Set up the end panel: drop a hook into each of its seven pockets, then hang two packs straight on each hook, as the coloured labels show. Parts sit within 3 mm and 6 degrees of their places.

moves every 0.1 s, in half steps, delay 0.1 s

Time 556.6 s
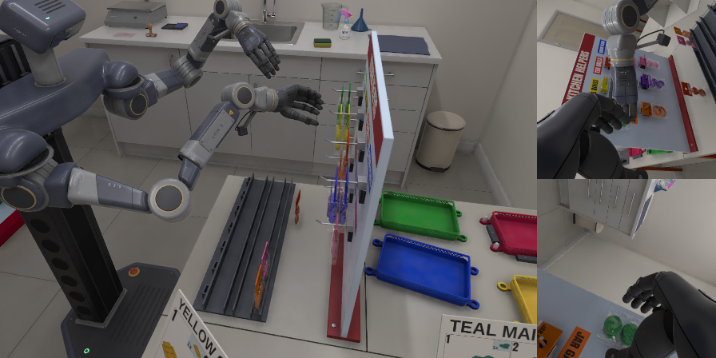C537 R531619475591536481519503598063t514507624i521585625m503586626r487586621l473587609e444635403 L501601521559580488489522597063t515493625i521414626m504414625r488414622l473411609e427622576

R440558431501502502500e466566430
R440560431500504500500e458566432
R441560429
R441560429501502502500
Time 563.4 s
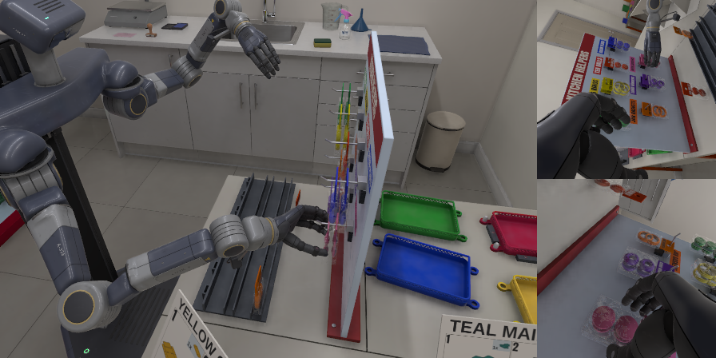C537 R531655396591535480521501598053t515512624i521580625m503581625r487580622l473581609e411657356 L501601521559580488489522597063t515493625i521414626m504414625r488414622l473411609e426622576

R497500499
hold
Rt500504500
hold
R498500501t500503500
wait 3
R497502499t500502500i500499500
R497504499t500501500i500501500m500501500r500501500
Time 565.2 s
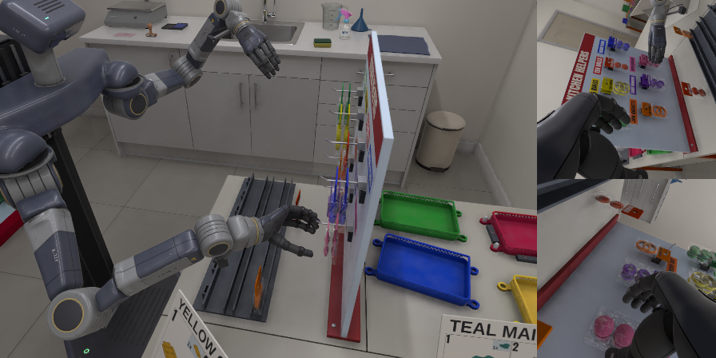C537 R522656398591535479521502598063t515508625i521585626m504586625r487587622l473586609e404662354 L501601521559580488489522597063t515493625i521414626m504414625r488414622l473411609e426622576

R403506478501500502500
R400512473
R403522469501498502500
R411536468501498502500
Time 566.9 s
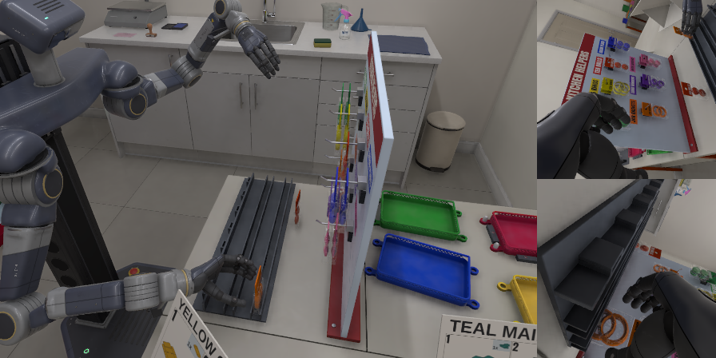C537 R485681383591537481521500598063t515508625i521585626m504586625r487587622l473588609e362681365 L501601521559580488489522597063t515493625i521414626m504414625r488414622l473411609e427622576

R527510491
R523510493
R512506497
R502500499
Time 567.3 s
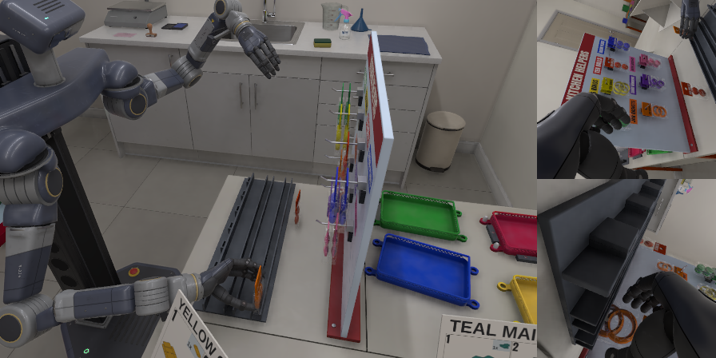C537 R491683381591538481521500598063t515508625i521585626m504586625r487587622l473588609e367680363 L501601521559580488489522597063t515493625i521414626m504414625r488414622l473411609e427622576

hold
hold
Rt500504500i500496500m500496500r500496500l500496500
Ri500495500m500495500r500495500
Rt500504500m500495500r500495500l500496500
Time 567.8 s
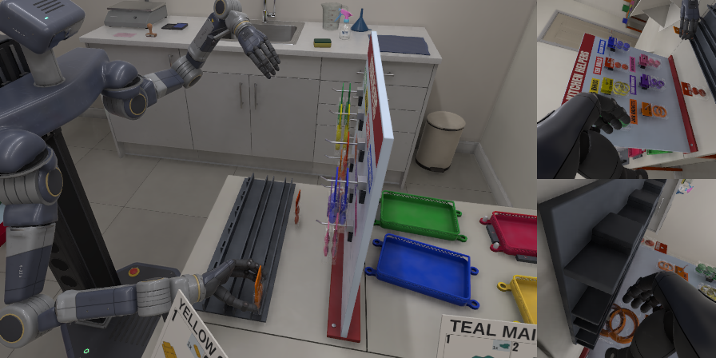C537 R492683381591537481521500598062t515508625i521585626m504585625r487586622l473587609e367680363 L501601521559580488489522597063t515493625i521414626m504414625r488414622l473411609e427622576

Ri500499500m500499500
Rt500507500i500497500m500498500
Rr500495500l500495500
R498496501t500507499i500496499r500494500l500494500
R498482501t500507499i500495499m500497499r500499500
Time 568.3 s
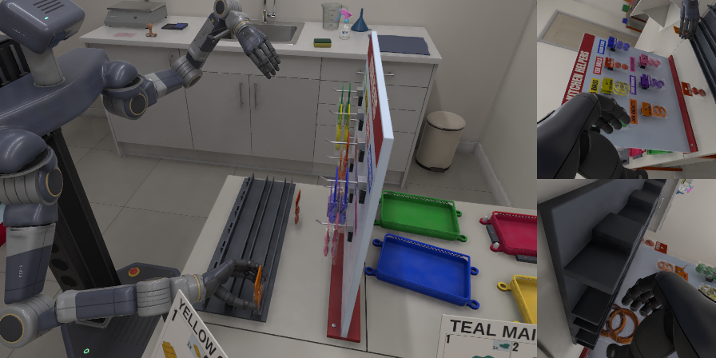C537 R492683381591537481521500598053t515513625i521581626m504581626r487581622l473583609e367680363 L501601521559580488489522597063t515493625i521414626m504414625r488414622l473411609e427622576

R497464499i500496500r500499500
R497450499t499506499i500497500l500501500
R501444506t499504500i500498500m500499500
R509450533t499503500i500499500e529478473
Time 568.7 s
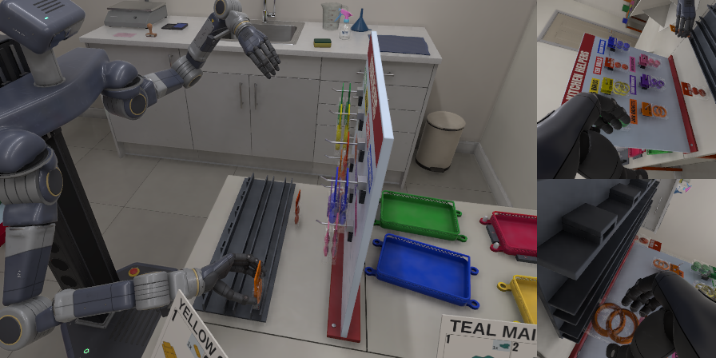C537 R492677381591537481521500598052t516513624i521580625m504580625r487579622l473578609e369678360 L501601521559580488489522597063t515493625i521414626m504414625r488414622l473411609e427622576

R520460564t499502500m501500500l500501500
R527466583
R529468592
R529470597l500501500
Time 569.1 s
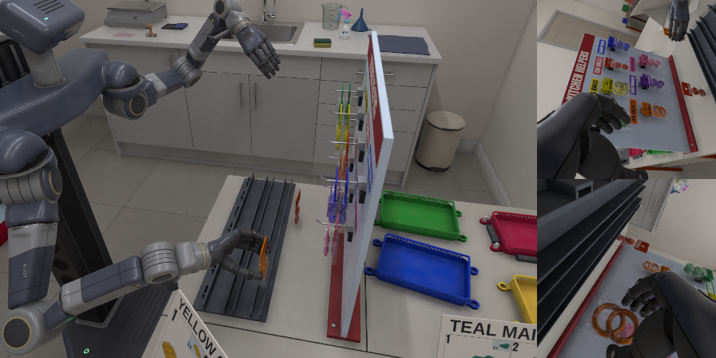C537 R495669391591538481521501598053t515512624i521580625m504580625r487579622l473580609e378675356 L501601521559580488489522597063t515493625i521414626m504414625r488414622l473411609e427622576

R529470597t500503500m499499500
R528472595r501500499
R528472595l500501500
R528472595t500504500
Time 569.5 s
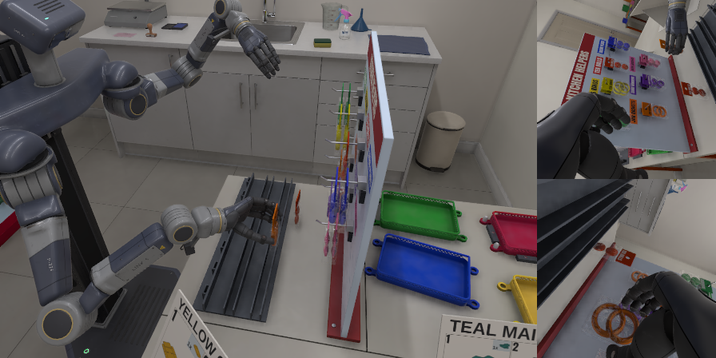C537 R503661414591538481521501598053t515512624i521580625m504580625r487579622l473581609e395674361 L501601521559580488489522597063t515493625i521414626m504414625r488414622l473411609e427622576

R528472595
R530470594r500501500l500501500
R530470594
R533474595
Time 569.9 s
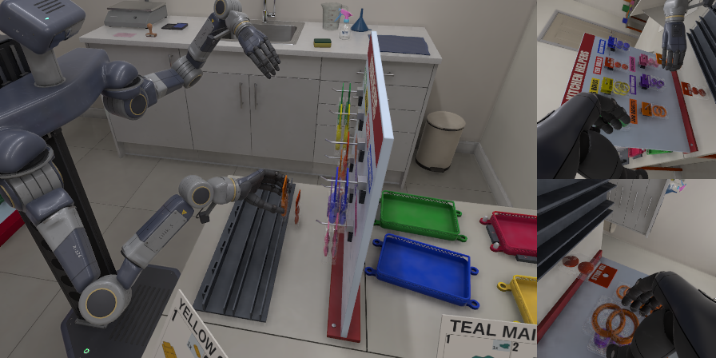C537 R509656433590538480521501598053t515512625i521580625m504580625r488580621l473581609e413670371 L501601521559580488489522597063t515493625i521414626m504414625r488414622l473411609e427622576

R538478593
R550488585t500503500l500501500
R559496576
R564502558
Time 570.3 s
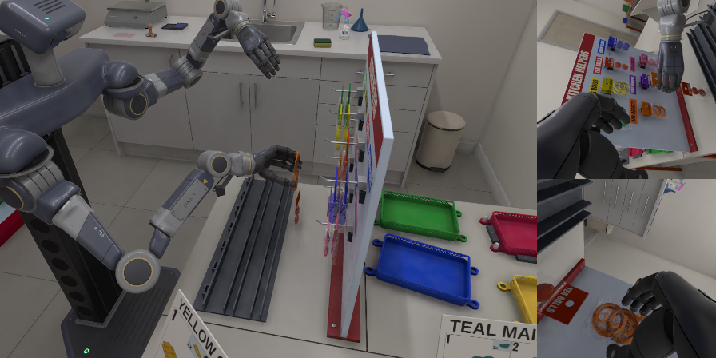C537 R519651456590538480521501598053t515512625i521580625m504580625r488581621l473582609e427663384 L501601521559580488489522597063t515493625i521414626m504414625r488414622l473411609e427622576

R562504536l500501500
R551502513t500504500i500498500
R534500497
R516500492l500501500
